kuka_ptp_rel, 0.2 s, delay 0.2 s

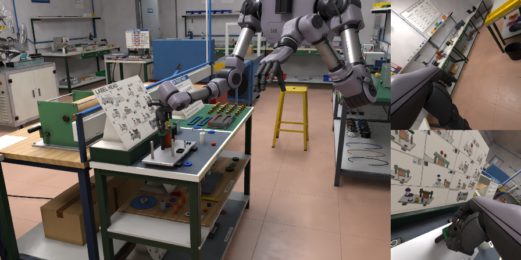R joints 26 -3 59 -39 -99 111, 499 -352 936, -2 -2 -100, -35 -94 3, 33, tips 15 22 124, 23 71 125, 5 71 125, -12 41 62, -27 39 55. L joints 14 27 138 -160 104 -172, 439 231 1196, 13 16 -98, -99 11 -12, 96, tips 15 12 123, 26 -105 124, 5 -106 125, -16 -106 122, -40 -102 103. Torso joints 627. Base. Camera 1345 1000 1424, -58 -76 -30, -79 62 -2

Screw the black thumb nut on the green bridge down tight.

R: PTP_REL {A1 -7.03, A2 2.47, A3 10.40, A4 8.12, A5 12.40, A6 -23.17}
R: GRIP(33.6)
R: SET_ring({ring_x 0.1, ring_y -0.4, ring_z 1.4})
R: SET_little({little_x 0.2, little_y -0.8, little_z 1.0})
